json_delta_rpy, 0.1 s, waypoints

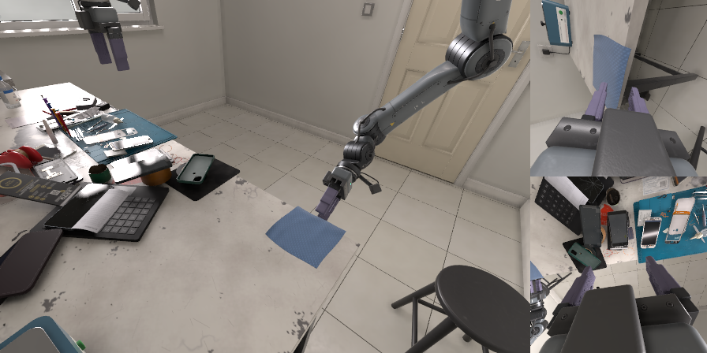R 398 -412 1076, 0 0 -100, 0 -100 0, 94. L 200 178 761, 85 1 -53, -53 -1 -85, 41. Base. Camera 683 355 1227, -63 -51 -59, -64 76 4

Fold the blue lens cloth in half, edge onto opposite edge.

{"right": {"position": {"x": 0.2, "y": 0.0, "z": -0.2}}, "left": {"position": {"x": 18.4, "y": -0.1, "z": -6.0}, "rotation": {"roll": 0.0, "pitch": -1.1, "yaw": 0.0}, "grip": 0.36}, "base": {"forward": 0.0, "left": 0.2, "turn_left": 0.0}}
